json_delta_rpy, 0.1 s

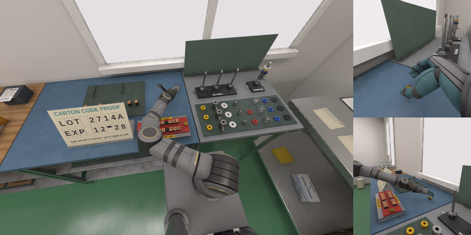R 670 76 51, 79 15 -60, 24 -97 7, 37, tips 13 15 104, 17 64 105, 4 64 105. Base. Head -9 57. Camera 8 149 706, 53 -8 -84, -15 -99 0

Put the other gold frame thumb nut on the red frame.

{"arm": {"position": {"x": 0.3, "y": 2.6, "z": -1.2}, "rotation": {"roll": -1.6, "pitch": 4.2, "yaw": 3.1}, "grip": 0.46}}
